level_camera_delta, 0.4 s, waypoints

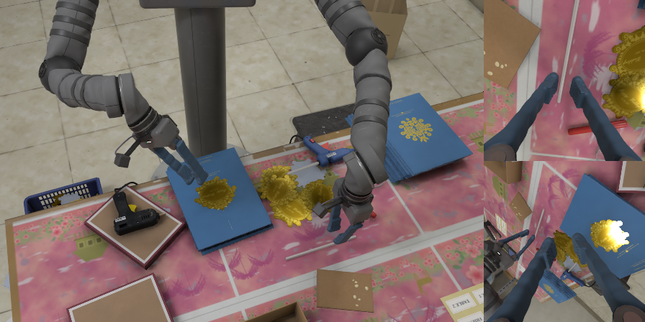R -92 908 674, 56 80 -20, -69 58 43, 26. L 246 1053 617, -7 100 -2, -34 0 94, 19. Camera 1109, 1 78 62, 100 -1 0

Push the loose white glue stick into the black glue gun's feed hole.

R442534438508546521500 L500500500
